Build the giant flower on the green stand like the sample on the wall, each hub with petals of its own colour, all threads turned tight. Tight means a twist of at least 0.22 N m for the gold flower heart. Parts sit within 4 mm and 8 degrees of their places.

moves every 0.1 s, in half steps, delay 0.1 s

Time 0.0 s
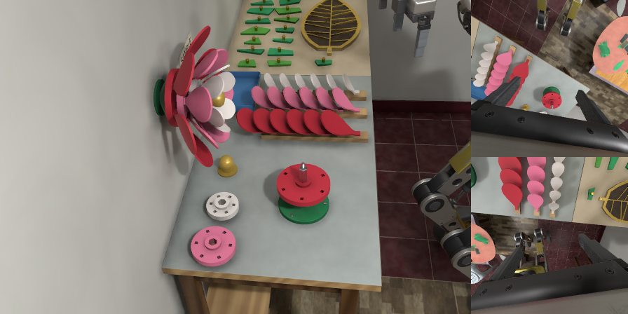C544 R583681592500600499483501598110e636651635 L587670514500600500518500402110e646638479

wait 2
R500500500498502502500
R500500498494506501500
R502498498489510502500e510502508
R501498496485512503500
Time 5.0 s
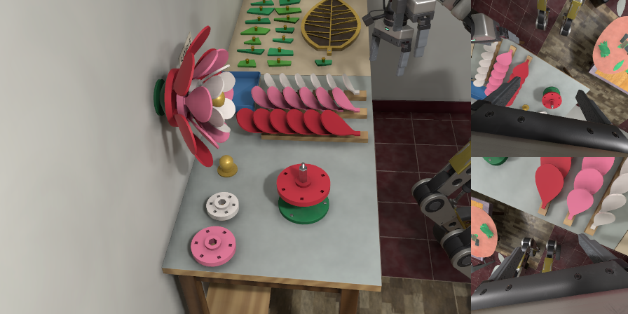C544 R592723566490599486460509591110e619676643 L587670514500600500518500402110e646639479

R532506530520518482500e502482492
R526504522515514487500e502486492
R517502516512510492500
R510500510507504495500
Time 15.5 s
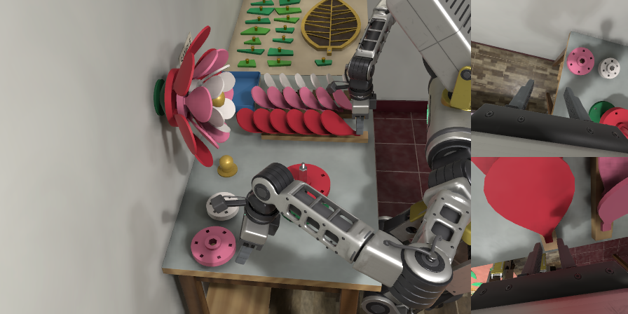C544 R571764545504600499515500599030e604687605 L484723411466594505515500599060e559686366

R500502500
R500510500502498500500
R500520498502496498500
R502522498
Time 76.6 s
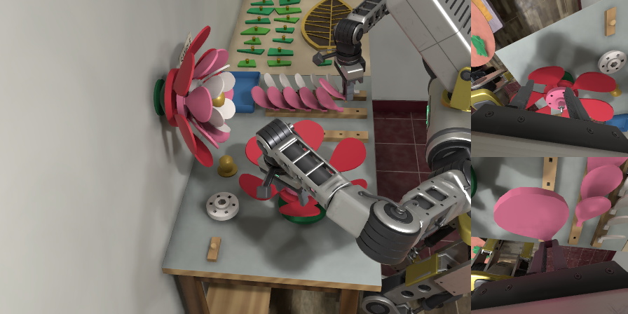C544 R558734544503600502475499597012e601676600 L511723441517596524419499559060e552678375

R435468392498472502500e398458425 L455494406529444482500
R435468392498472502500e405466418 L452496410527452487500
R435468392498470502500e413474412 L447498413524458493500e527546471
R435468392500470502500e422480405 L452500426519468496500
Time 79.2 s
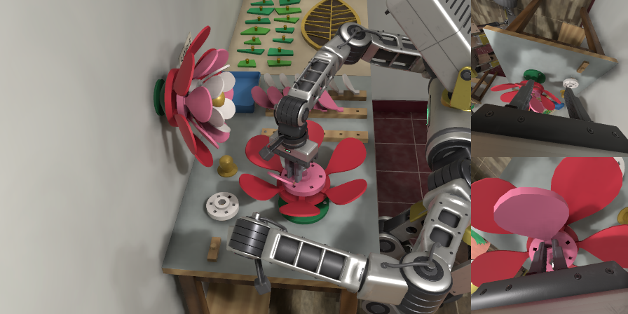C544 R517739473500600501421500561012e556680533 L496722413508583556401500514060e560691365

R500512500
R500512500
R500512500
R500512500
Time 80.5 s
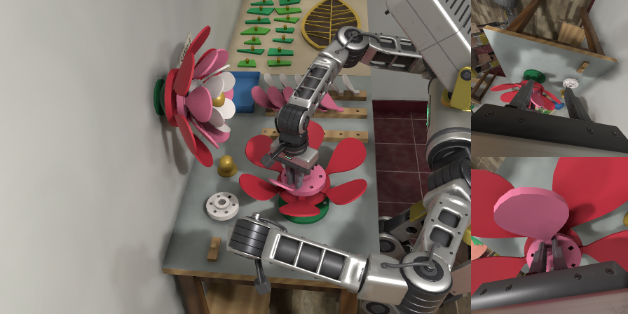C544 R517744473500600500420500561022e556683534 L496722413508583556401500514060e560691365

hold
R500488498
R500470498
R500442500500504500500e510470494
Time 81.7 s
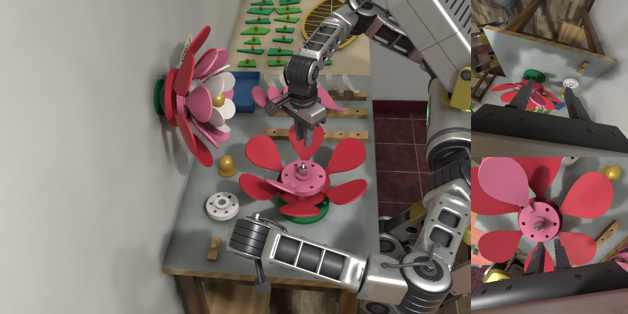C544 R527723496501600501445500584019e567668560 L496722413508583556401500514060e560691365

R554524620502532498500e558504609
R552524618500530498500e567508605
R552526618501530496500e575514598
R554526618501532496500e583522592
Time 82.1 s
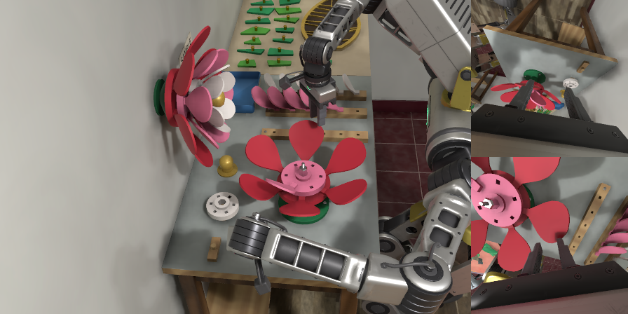C544 R538728521502600500465500594030e581669583 L496722413508583556401500514060e560691365

R554524620500532498500e590528585
R552524620500530498500e596534578
R552524618501530496500e596538566
R553528616501530496500 L500502500
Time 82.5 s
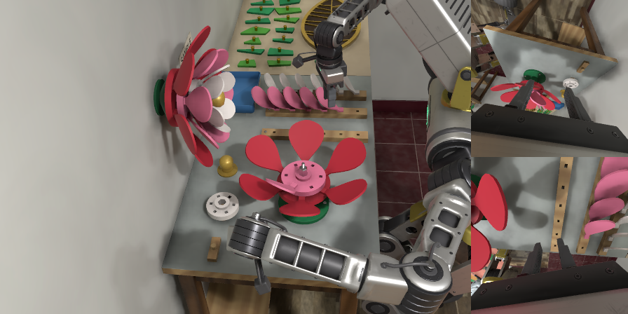C544 R549733547503600500488501599030e601676600 L496722413508583556401500514060e560691365

R551532613502530498500
R547544604502528498500
R539562586500522498500
R526582559500514498500
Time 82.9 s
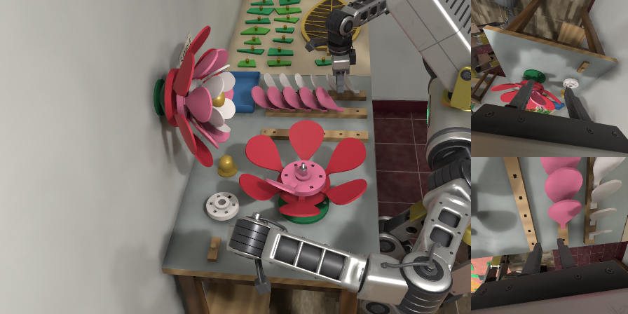C544 R559741570504600499510501600030e621689608 L496722413508583556401500514060e560691365

R510596529502508498500
R503590507e497516503
R502568500e492506500
R502540500
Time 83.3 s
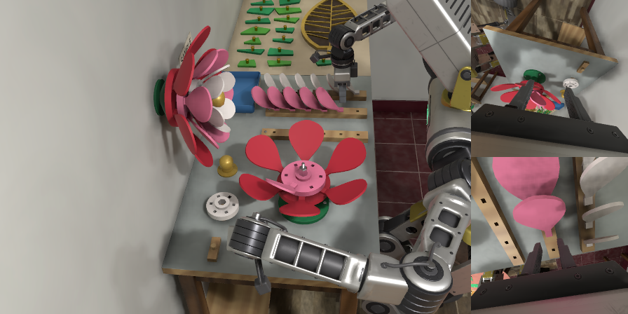C544 R562760575505600499515500599030e622694609 L496722413508583556401500514060e560691365

R500518500
hold
R500500500
hold
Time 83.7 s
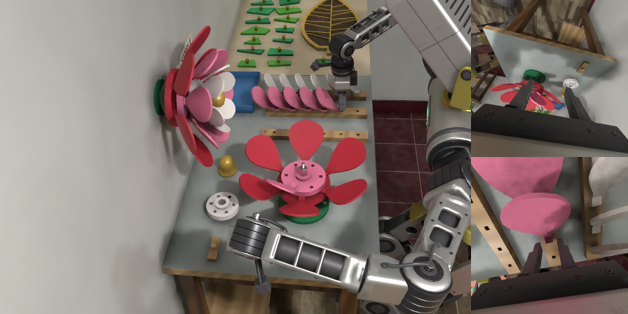C544 R562764575505600499515500599030e622694609 L496722413508583556401500514060e560691365

hold
R500510498500498500500
R500520498500496500500
R500522498
R500518500
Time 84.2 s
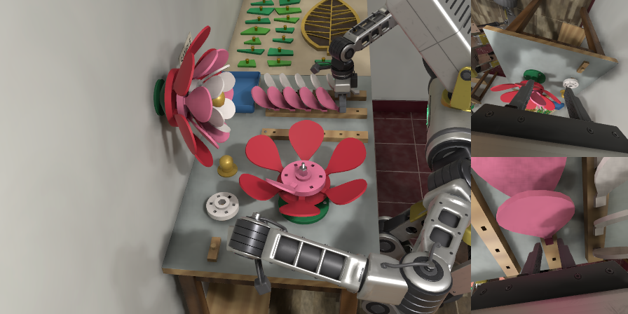C544 R562767575505600499513500599030e621695609 L496722413508583556401500514060e560691365

R502512500e503512503
R500506500500500500479e503512503
hold
hold
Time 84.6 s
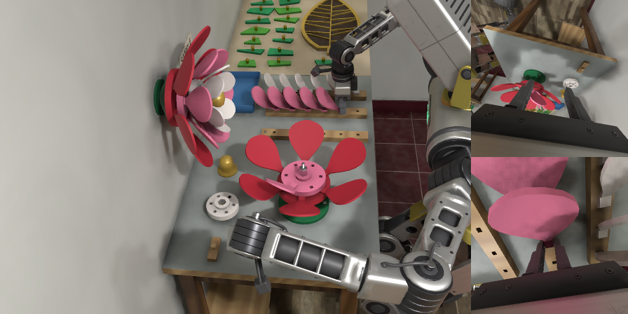C544 R562768575505600499513500599015e621697610 L496722413508583556401500514060e560691365

hold
R500498500
R498482500500500500495
R498464502
R498450502500498502500
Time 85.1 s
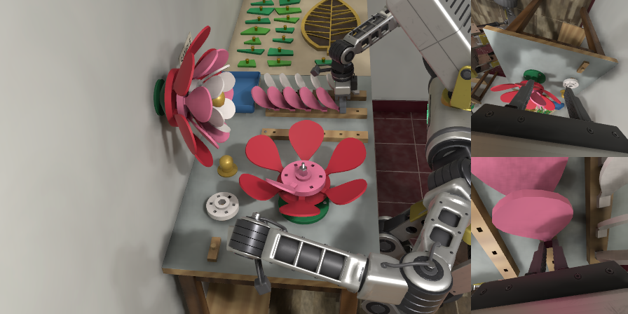C544 R562766575505600499513500599013e621696610 L496722413508583556401500514060e560691365

R498440500500494502500
R498418498500482500500
R495398493500468500500
R487398464500452500500e470456489
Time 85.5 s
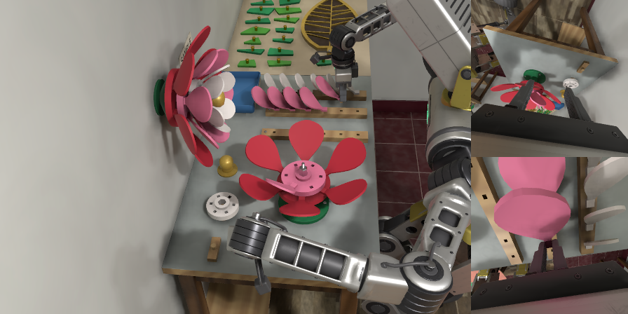C544 R561750575504600500504500600013e623693609 L496722413508583556401500514060e560691365

R476414431500440500500
R465438405500434500500
R459458387500434502500
R457474378500436502500e396450451
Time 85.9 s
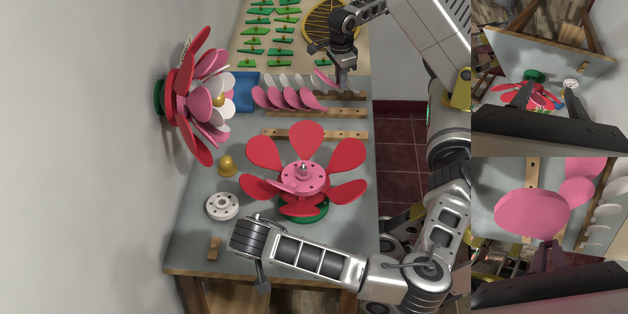C544 R556734559504600502460499592013e606681604 L496722413508583556401500514060e560691365

R458480374498436502500e397454439
R456482374498436502500e399464429
R456482374498436502500e402474422
R455482376498436502500e408480413
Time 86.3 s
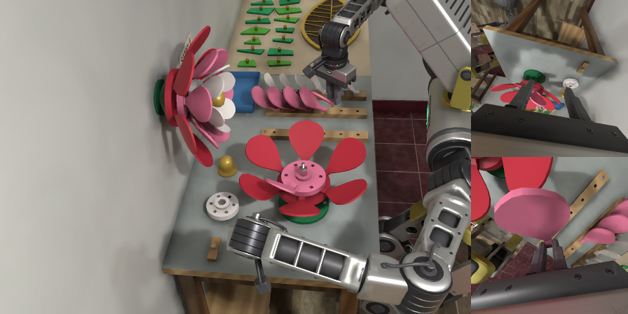C544 R547729532502600503422500563013e584673588 L496722413508583556401500514060e560691365

R455482376498436502500e416486406
R455482376498436502500e423494400
R455482376498436502500e433498393
R455482376498436502500e443502387
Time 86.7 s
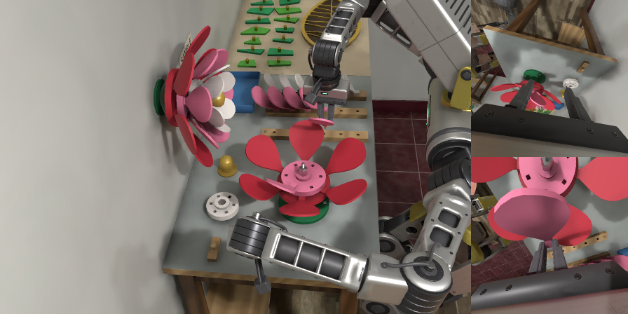C544 R538725505501600503402500520013e568671566 L496722413508583556401500514060e560691365

R455484376498438502500e452508383
R456494382498440502500e462514383
R460508393498446502500e472522394
R472536429498462502500e480528430
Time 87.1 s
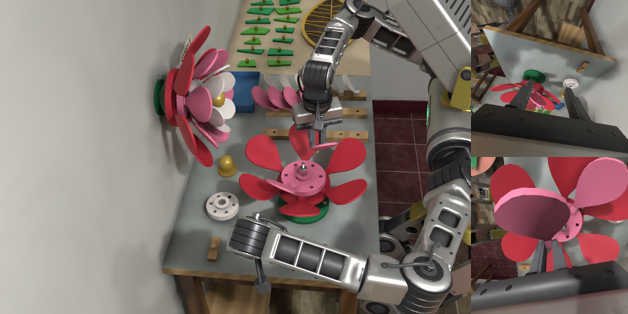C544 R530723479501600502403501474013e559674541 L496722413508583556401500514060e560691365

R485562466500482502500
R491566492500494502500
R496554499
R498532502
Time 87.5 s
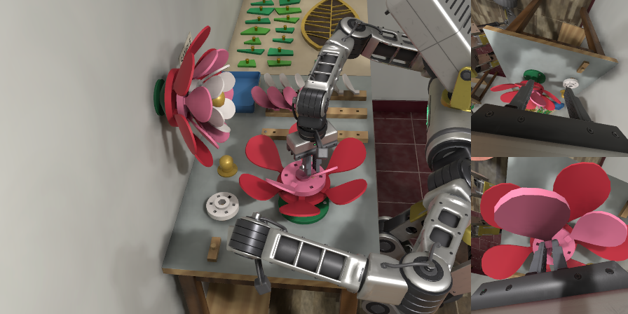C544 R528735471500600501408500461013e556680537 L496722413508583556401500514060e560691365

R498516502
hold
R500502502
hold
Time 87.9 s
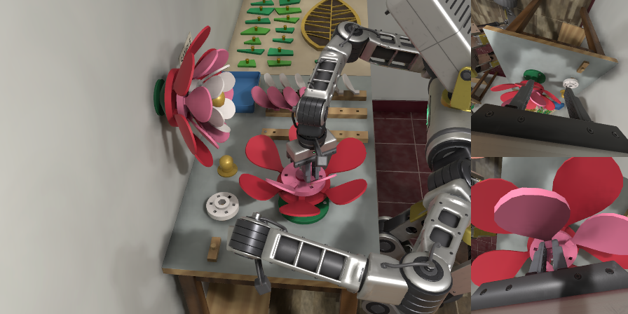C544 R527738471500600501408500461013e556681538 L496722413508583556401500514060e560691365

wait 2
R500502502
R498508502500502500500
R498512502
R500512502
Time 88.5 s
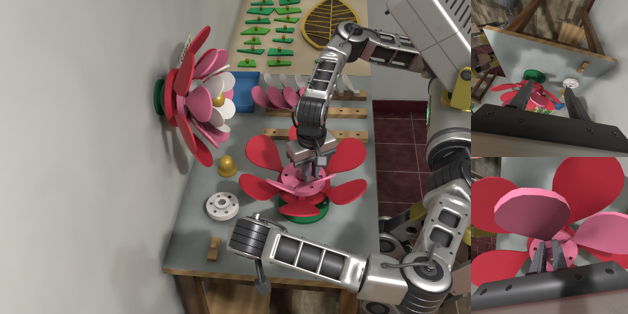C544 R527739472500600501408500462013e556682538 L496722413508583556401500514060e560691365

R500510500
R500510500
R500512500
R500512500
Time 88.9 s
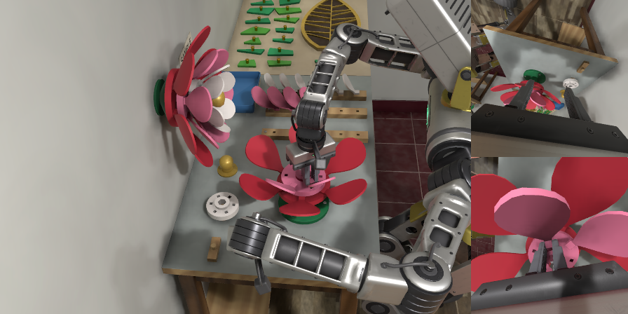C544 R527741472499600501407500462013e556683538 L496722413508583556401500514060e560691365

R500500500
hold
hold
hold
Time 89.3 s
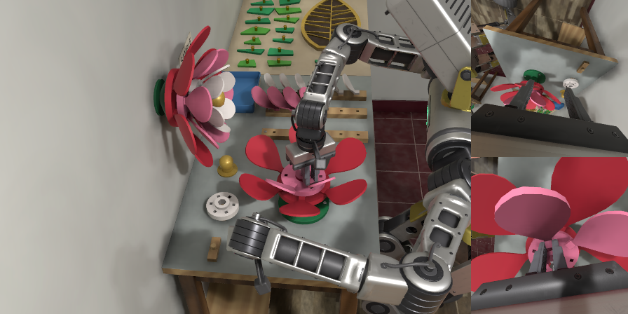C544 R527741472500600501407500462013e556683538 L496722413508583556401500514060e560691365

hold
hold
hold
R500496500
R500490500
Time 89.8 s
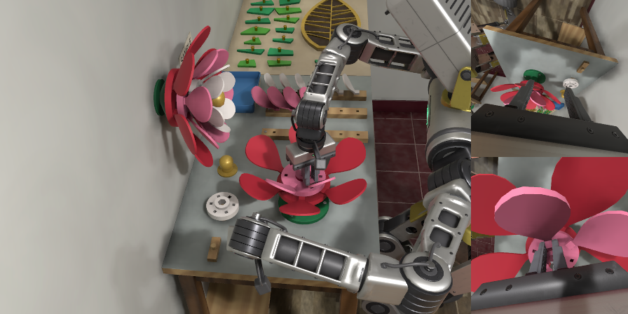C544 R527741472500600501407500462013e556683538 L496722413508583556401500514060e560691365

R500488500
R500490500
hold
R500498500
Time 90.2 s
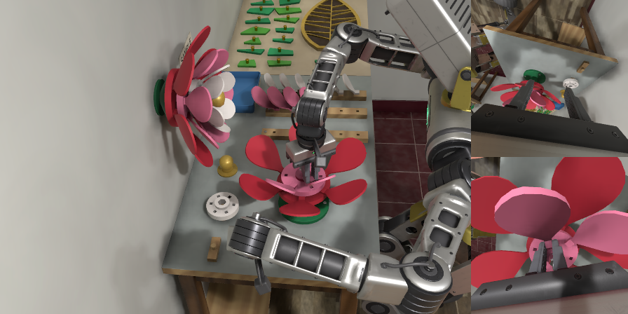C544 R527739472500600501407500462013e556682538 L496722413508583556401500514060e560691365

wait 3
R500502500
R500506498498498500500
R500510498
R500512500
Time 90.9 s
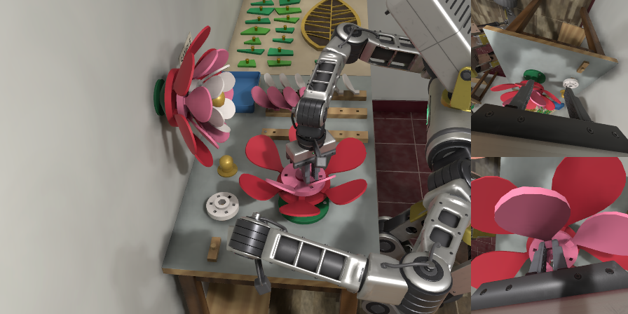C544 R527740471500600500408500461013e556683538 L496722413508583556401500514060e560691365

R500512500
R500510500
R500510500
R500510500
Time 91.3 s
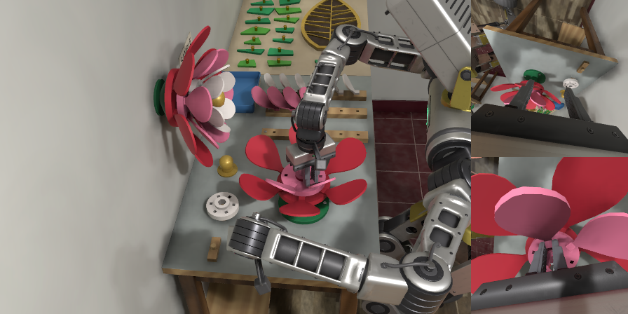C544 R527742471500600500408500461013e555684538 L496722413508583556401500514060e560691365

R500510500
R500510500
R500508500
hold
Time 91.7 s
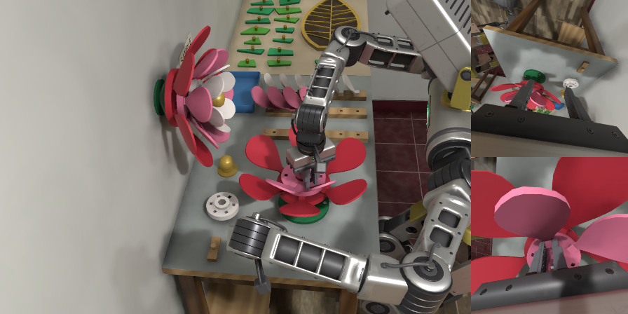C544 R527744471500600500408500461013e555685539 L496722413508583556401500514060e560691365

hold
hold
R500500500500500500510
R500500500500500500507
hold
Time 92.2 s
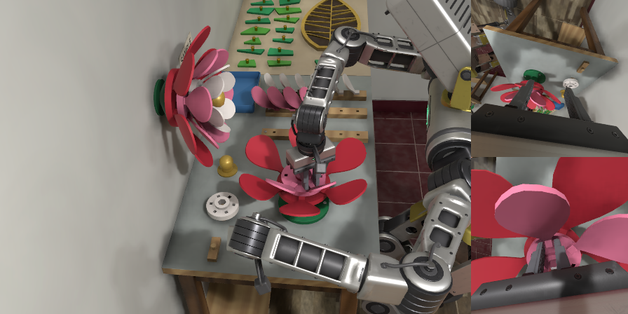C544 R527744471500600500408500461019e555685539 L496722413508583556401500514060e560691365

hold
R500490500
R500472500
R500444498500506500500
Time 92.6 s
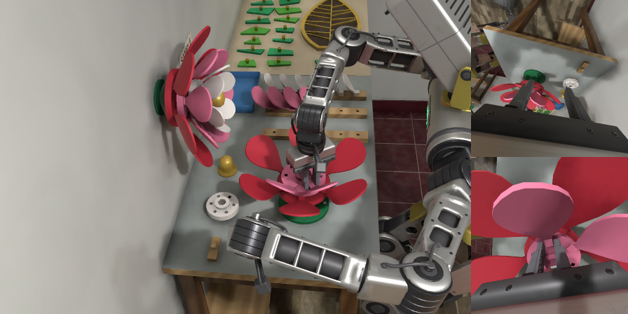C544 R527742471500600500408500461020e555684538 L496722413508583556401500514060e560691365

R500416498500520502500e515452495
R503410513500534500500e519446506
R508426537500548500500
R514456567500558500500
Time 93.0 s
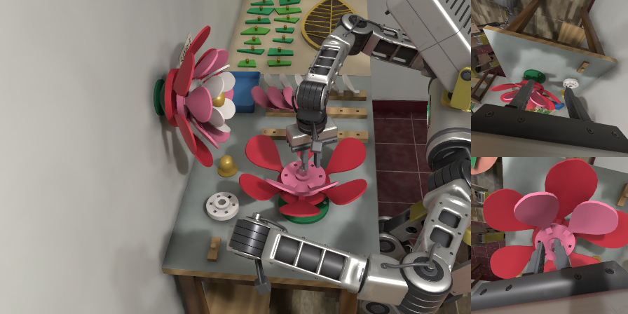C544 R528725475499600500401499484020e559674541 L496722413508583556401500514060e560691365

R520484598502564498500
R525506620502568498511e534484608
R526518624502566498500e543490612
R529522623500564498500e550500609
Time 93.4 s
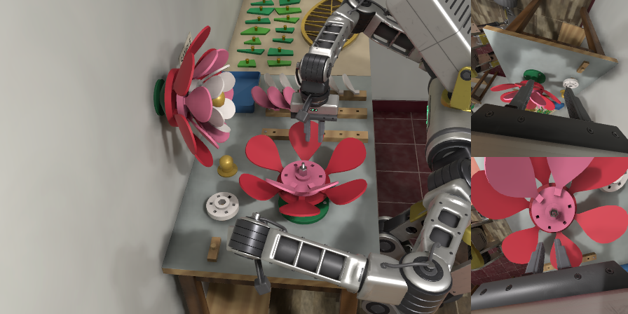C544 R532724498500600501405499532031e566671562 L496722413508583556401500514060e560691365

R527524622500562498500e556506602
R526524624502562498500e563508596
R527524622503562497500e569512589
R527524622501562496500e572518581
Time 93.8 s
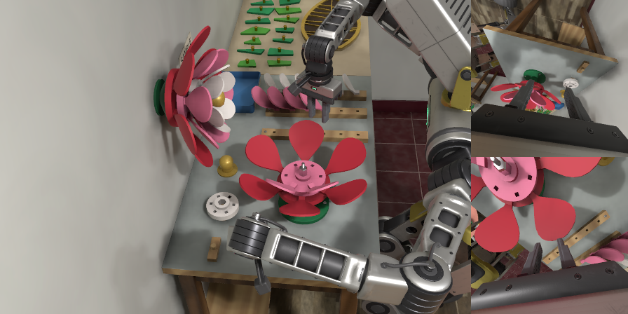C544 R538729525501600502430500571031e579673584 L496722413508583556401500514060e560691365

R527524622500562498500e578524576
R527522622502562498500e581526569
R527522622502562498500e581528559
R525526620500562498500e581532550
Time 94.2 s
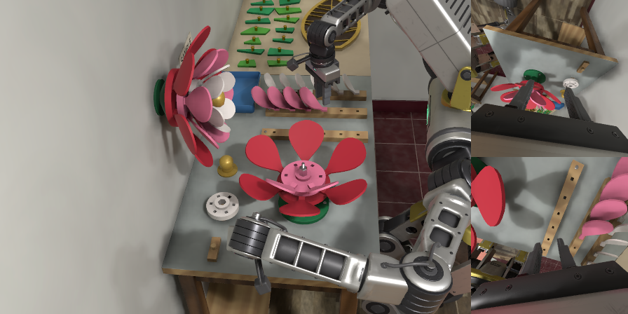C544 R543734551503600501469500595031e596679599 L496722413508583556401500514060e560691365

R526534618500560498500e577536541
R524546606501554496500e565538532
R519562584500544498500e548538523
R511580555502528498500e526532514
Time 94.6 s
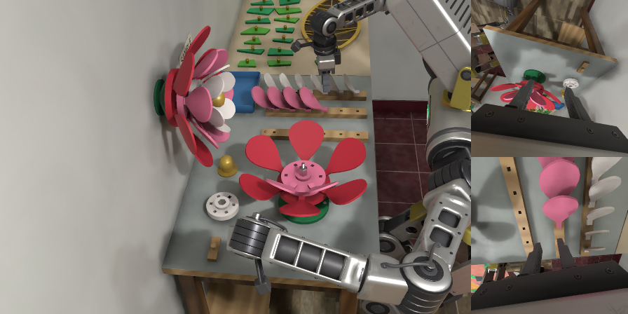C544 R548744574504600499509501600031e611687606 L496722413508583556401500514060e560691365

R505594526502512498500
R503588507
R502568500
R500540498
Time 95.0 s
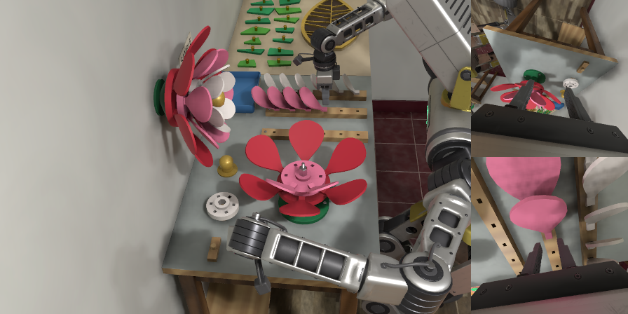C544 R549762577505600499515500599031e611693607 L496722413508583556401500514060e560691365

R500516498
R500504500
hold
hold
hold
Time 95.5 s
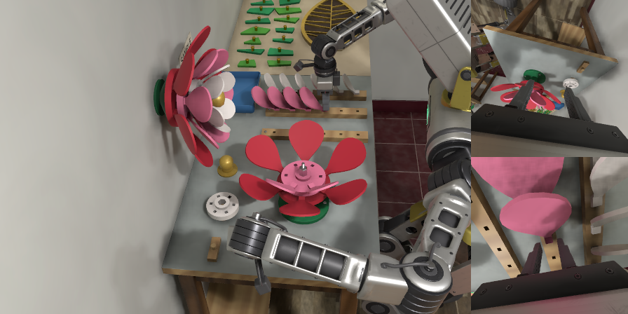C544 R549764577505600499514500599031e610693608 L496722413508583556401500514060e560691365

R500508498
R500516498
R500520500
R500518500
R502512500
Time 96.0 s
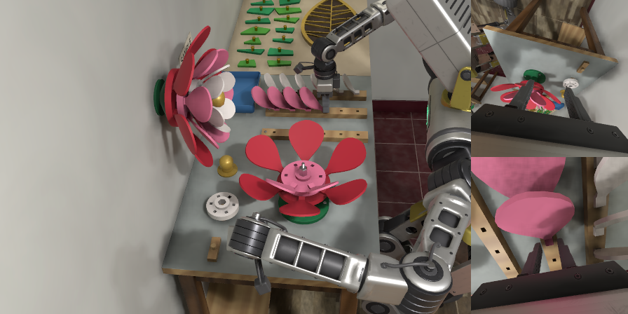C544 R549767577505600499514500599031e610695607 L496722413508583556401500514060e560691365

R500506500502500500479
R500502500
hold
hold
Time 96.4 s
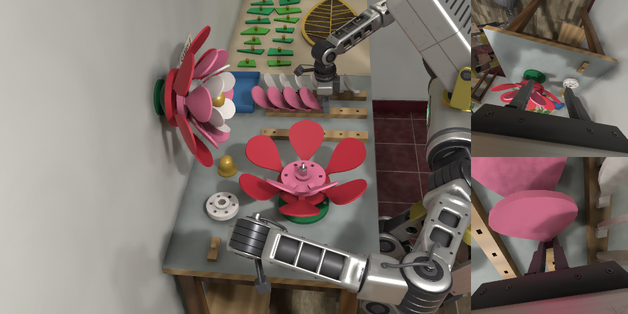C544 R549768577504600500514499599015e609695607 L496722413508583556401500514060e560691365

R500496500
R500482500498500500495
R498466500498500502504
R498452500
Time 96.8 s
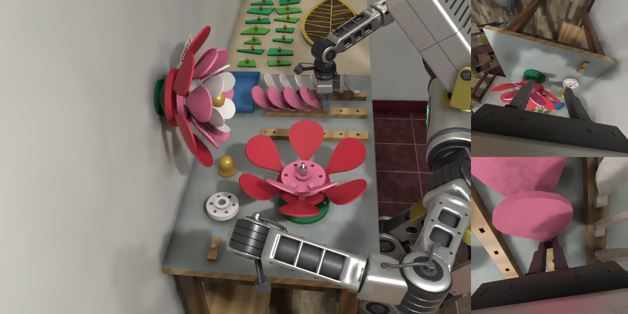C544 R549765577504600499514500599014e611694608 L496722413508583556401500514060e560691365

R498440500e505476497
R498418500
R497398493
R488396469
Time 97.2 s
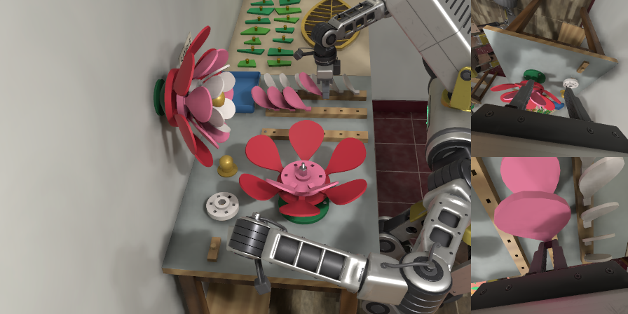C544 R548748576504600499515500599013e612689607 L496722413508583556401500514060e560691365

R475408437500498500500
R465430408502498500500e434446465
R458448393e422446454
R454462384e416452445
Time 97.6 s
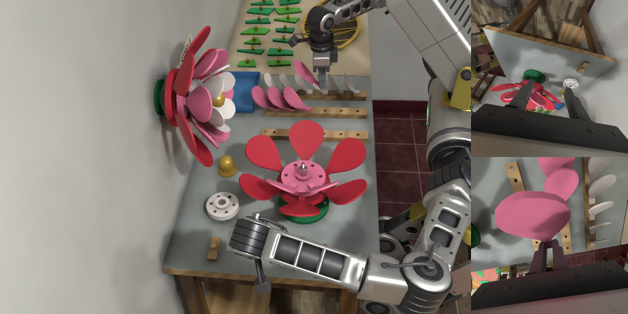C544 R542732559503600500514499599013e599678600 L496722413508583556401500514060e560691365

R454468382e417460437
R454472380500500502500e421466430
R452470379e425470422
R454470382500498502500e429472413
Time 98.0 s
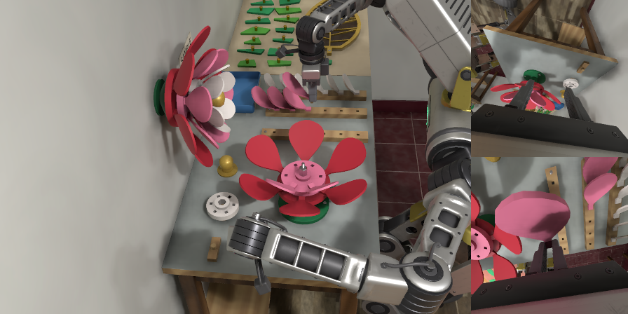C544 R532725533503600500514499599013e582670584 L496722413508583556401500514060e560691365

R454470382e434476406
R454472380499500504500e440482399
R452472379e448488392
R452476381e453494386
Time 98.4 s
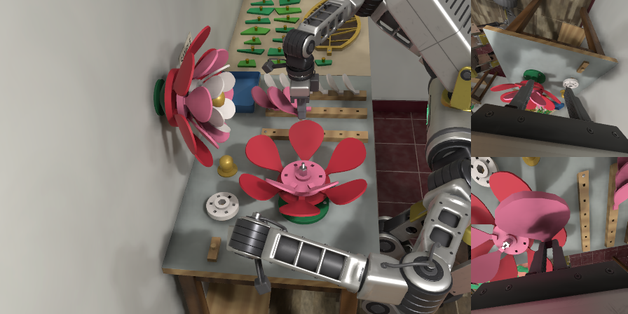C544 R523719507502600500513499599013e568666562 L496722413508583556401500514060e560691365

R454482384e460504381
R461506395500498502500e468516393
R467532415
R478566452
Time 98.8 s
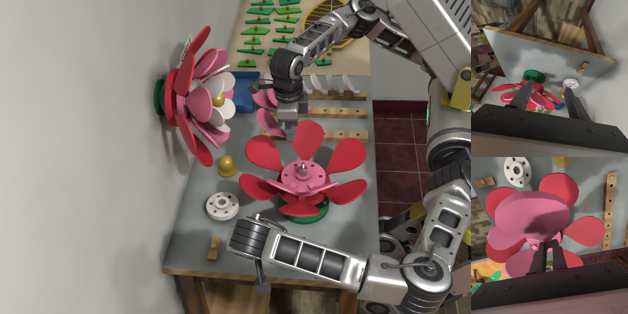C544 R515720484502600500513499599013e561669539 L496722413508583556401500514060e560691365

R489590483500500502500
R498582500
R500558502e494518509
R500532502
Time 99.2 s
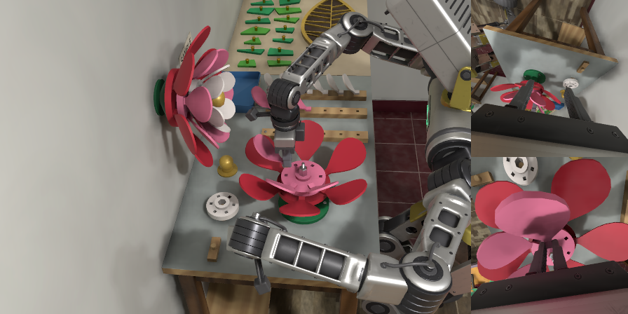C544 R513736482501600500513500599013e558676539 L496722413508583556401500514060e560691365

R500516500
hold
hold
hold
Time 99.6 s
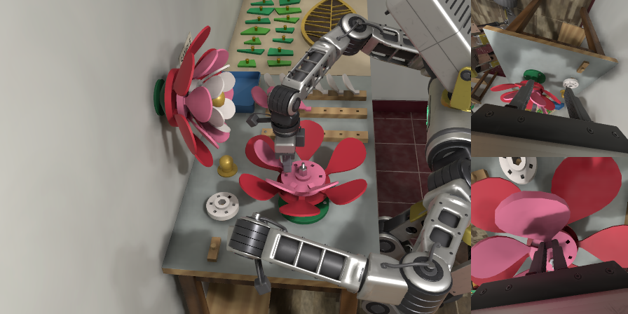C544 R513738482501600500513500599013e558677539 L496722413508583556401500514060e560691365

R500500502
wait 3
R500502500
R498506500
R498510500
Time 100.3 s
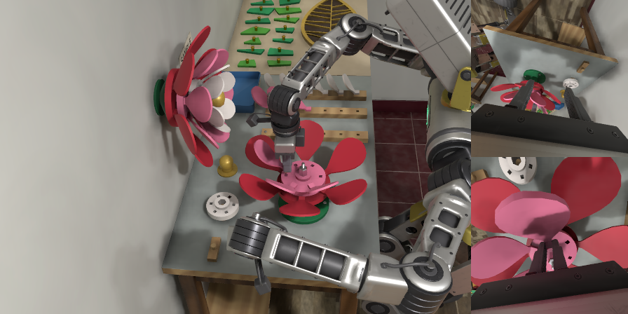C544 R513738482501600500513500599013e558677539 L496722413508583556401500514060e560691365

R498510500
R500510500
R500510500
R500510500
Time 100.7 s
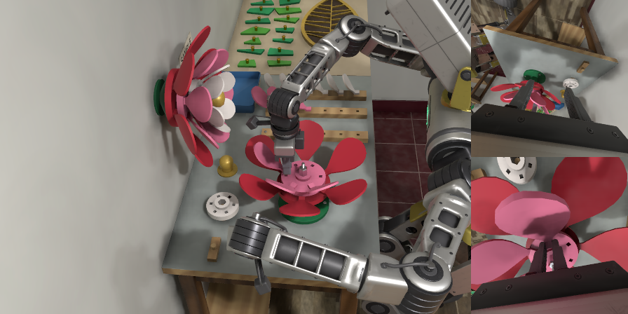C544 R513741482501600500512500599013e557678539 L496722413508583556401500514060e560691365

R500510500
R500510500
R500510500
R500510500
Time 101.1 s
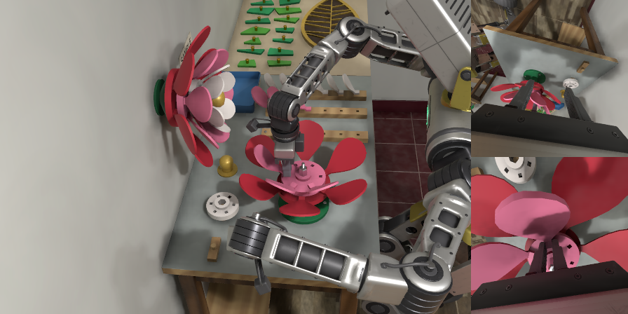C544 R513743482501600500513500599013e557679539 L496722413508583556401500514060e560691365

R500510500
R500508500
hold
hold
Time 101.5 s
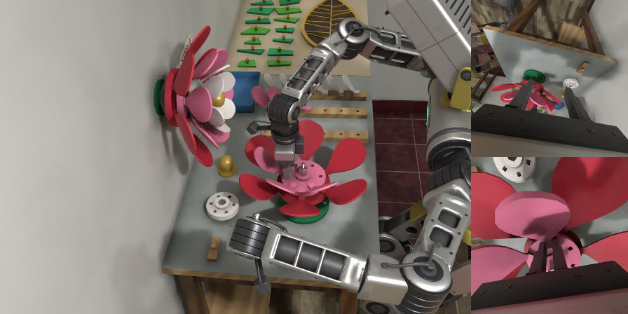C544 R513744482501600500512500599013e557680539 L496722413508583556401500514060e560691365

hold
R500500500500500500510
R500500500500500500507
hold
hold
